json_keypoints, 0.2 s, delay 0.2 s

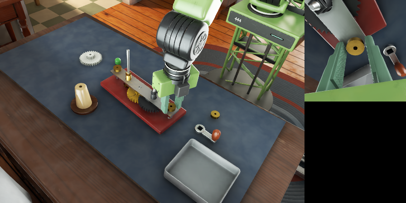R 905 131 70, 0 0 -100, -94 33 0, 33. Camera 1302 413 606, -51 -46 -73, -71 71 5
{"arm": {"points": [905.2, 130.8, 189.5, 930.4, 122.0, 69.6, 880.4, 139.7, 69.5]}}

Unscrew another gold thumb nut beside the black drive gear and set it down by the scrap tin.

{"arm": {"points": [905.1, 130.9, 189.6, 919.5, 108.4, 69.7, 891.2, 153.2, 69.6]}}
